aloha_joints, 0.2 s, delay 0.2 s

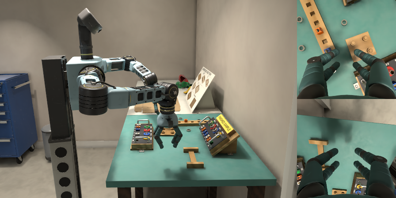R joints 104 93 -109 122 87 -86 -145, 364 -390 112, 0 0 -100, -99 11 0, 38, tips 18 -27 131, 19 27 131, -19 26 131, -19 -26 131. L joints 90 39 -102 116 -114 60 -43, 466 43 90, 33 -26 -91, -60 -80 1, 33, tips 19 25 131, 19 -24 131, -19 -25 131, -19 24 131. Torso joints 722. Base. Camera 115 -1324 561, 18 95 -26, 98 -19 -3
[1.566, 0.677, -1.789, 2.024, -1.985, 1.054, -0.745, 0.29, 0.019, 0.025, 0.131, 0.019, -0.024, 0.131, -0.019, -0.025, 0.131, -0.019, 0.024, 0.131, 1.815, 1.631, -1.899, 2.133, 1.511, -1.505, -2.526, 0.34, 0.018, -0.027, 0.131, 0.019, 0.027, 0.131, -0.019, 0.026, 0.131, -0.019, -0.026, 0.131, 0.722, 0.000, 0.000, 0.000]

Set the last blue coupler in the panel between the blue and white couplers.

[1.513, 0.591, -1.786, 1.784, -2.084, 1.122, -0.440, 0.29, 0.019, 0.025, 0.131, 0.019, -0.024, 0.131, -0.019, -0.025, 0.132, -0.019, 0.024, 0.131, 1.814, 1.632, -1.900, 2.134, 1.510, -1.504, -2.526, 0.34, 0.018, -0.027, 0.131, 0.019, 0.028, 0.131, -0.019, 0.027, 0.131, -0.019, -0.026, 0.131, 0.723, 0.000, 0.000, 0.000]
